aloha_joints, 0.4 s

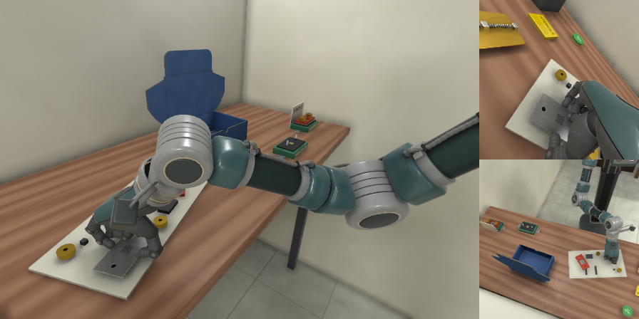R joints 31 13 -33 93 11 -79 28, 606 -39 7, -1 0 -100, 99 10 -1, 29, tips 16 16 107, 16 78 108, 6 44 74, -10 40 66, -22 39 60. Torso joints 726. Base. Camera 346 188 345, 28 -84 -46, -94 -34 5
[0.549, 0.223, -0.568, 1.615, 0.188, -1.387, 0.481, 0.30, 0.016, 0.016, 0.107, 0.016, 0.078, 0.108, 0.006, 0.044, 0.074, -0.010, 0.040, 0.066, -0.022, 0.039, 0.060, 0.726, 0.000, 0.000, 0.000]

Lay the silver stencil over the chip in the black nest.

[0.555, 0.222, -0.566, 1.619, 0.191, -1.396, 0.479, 0.12, 0.017, 0.024, 0.105, 0.017, 0.070, 0.106, 0.006, 0.044, 0.070, -0.010, 0.040, 0.062, -0.020, 0.039, 0.056, 0.726, 0.000, 0.000, 0.000]
